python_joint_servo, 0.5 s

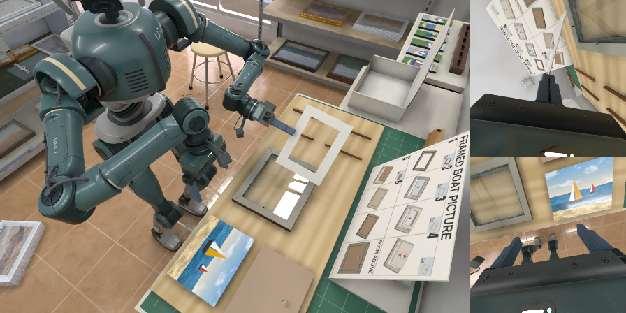R joints 79 42 -65 109 -100 106 -118, 459 -178 180, 15 -1 -99, 0 -100 0, 110. L joints 55 36 -77 119 -16 -81 -47, 551 111 153, 98 2 -19, -17 63 -76, 1. Torso joints 407. Base. Camera 741 -495 792, -35 53 -78, 85 53 -2
right.servo_j([1.384, 0.737, -1.126, 1.904, -1.747, 1.852, -2.052])
right.gripper.move(0.110)
left.servo_j([0.961, 0.628, -1.349, 2.069, -0.286, -1.408, -0.819])
left.gripper.move(0.001)
torso.move(0.407)
base.move(0.000, 0.000, 0.000)

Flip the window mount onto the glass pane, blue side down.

left.servo_j([0.740, 0.314, -1.254, 1.994, -0.409, -1.558, -0.345])
